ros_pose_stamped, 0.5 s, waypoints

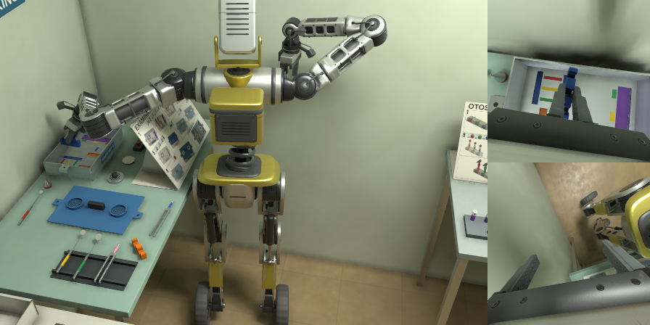R 249 -180 1134, 0 0 -100, -94 34 0, 110. L 132 687 913, -1 51 -86, 96 -22 -14, 13. Base. Camera -1548 -123 2105, 79 6 -61, 6 -100 -1
right_pose: {position: {x: 0.2490, y: -0.1805, z: 1.1336}, orientation: {x: 0.575, y: -0.818, z: 0.000, w: 0.001}}
right_gripper: {position: 0.1100}
left_pose: {position: {x: 0.1322, y: 0.6866, z: 0.9127}, orientation: {x: -0.767, y: -0.586, z: -0.156, w: 0.212}}
left_gripper: {position: 0.0132}
base: {forward: 0.0000, left: 0.0000, turn_left: 0.000}

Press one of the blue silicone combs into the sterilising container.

right_pose: {position: {x: 0.2491, y: -0.1807, z: 1.1334}, orientation: {x: 0.575, y: -0.818, z: 0.000, w: 0.001}}
left_pose: {position: {x: 0.1195, y: 0.6958, z: 0.8739}, orientation: {x: -0.745, y: -0.605, z: -0.172, w: 0.223}}
left_gripper: {position: 0.0002}
base: {forward: 0.0001, left: 0.0000, turn_left: 0.000}
